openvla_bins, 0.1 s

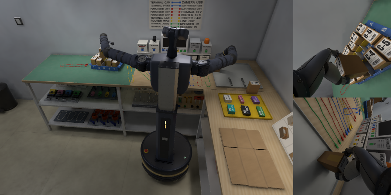R 750 -366 2019, 24 37 90, -97 8 23, 56, tips 15 12 124, 24 83 126, 6 82 126, -10 40 66, -21 39 60. L -465 -516 2048, -45 63 63, -21 62 -76, 73, tips 15 -4 124, 24 -92 125, 6 -92 125, -10 -43 56, -22 -42 51. Base. Camera 1091, -3 -78 -62

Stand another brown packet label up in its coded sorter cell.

128 128 128 128 128 128 132 128 129 128 128 130 128 128 127 128 128 128 128 128 128 128 128 128 128 128 128 128 155 128 128 128 128 128 128 128 128 128 128 128 128 128 128 128 128 128 128
